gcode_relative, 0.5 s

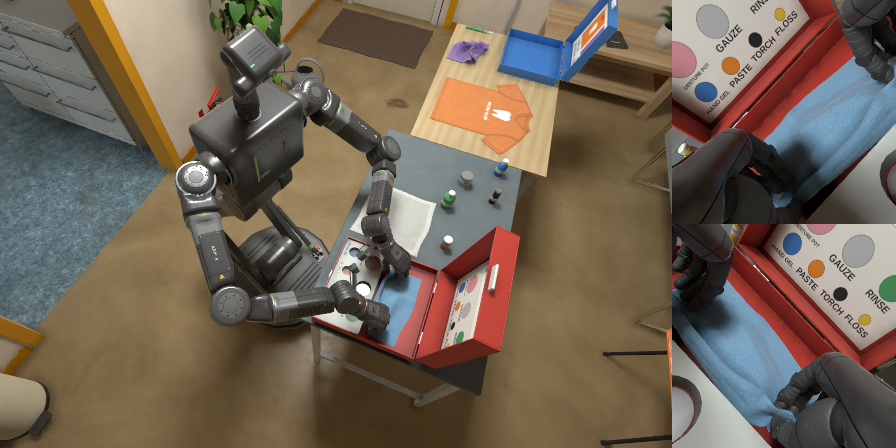R 558 -93 787, 0 1 -100, 86 50 0, 0, tips 16 41 122, 20 56 125, 4 56 125, -13 52 122, -28 54 109. L 516 76 782, 1 0 -100, -100 -4 -1, 16, tips 15 -31 124, 21 -63 126, 4 -62 125, -13 -61 122, -28 -63 109. Base. Camera 657 -475 1949, -30 43 -85, 78 62 3

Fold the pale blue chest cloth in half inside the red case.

T2 G91 G1 X-2.0 Y-1.1 Z0.5 A0.0 B0.0 C0.0 S0.0
T2 M100 (thumb) 0.1 -6.8 0.4
T2 M100 (index) 0.0 10.3 0.5
T2 M100 (middle) 0.0 7.6 0.3
T2 M100 (ring) 0.0 8.8 0.1
T2 M100 (little) -0.7 8.0 0.1
